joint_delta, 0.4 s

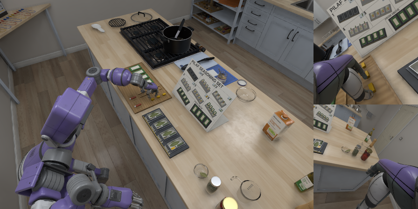R joints 154 73 -77 122 -86 99 -130, 414 -270 1170, 0 0 -100, 100 0 0, 96, tips 15 -12 123, 21 106 124, 4 106 125, -13 107 122. L joints 112 87 -77 105 62 -70 52, 503 479 960, 0 0 -100, -87 -50 0, 19, tips 15 -23 125, 15 -71 126, 6 -43 74, -10 -40 66. Torso joints 370. Base. Camera 539 -464 1953, 0 66 -75, 100 0 0

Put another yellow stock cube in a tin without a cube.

L487496493498492511509499t500500500i499501500m500500500r500500500 B500500500
